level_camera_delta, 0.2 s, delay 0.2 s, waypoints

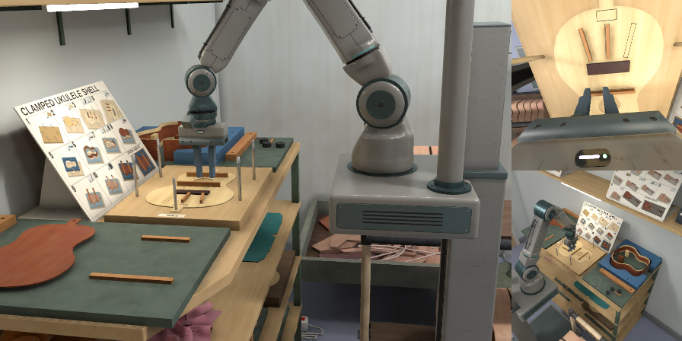R -136 398 1347, 0 100 0, -98 0 20, 22. Base. Camera 1346, -1 28 96, 100 4 0

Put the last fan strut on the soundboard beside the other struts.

R525496546500499500502 B500500500
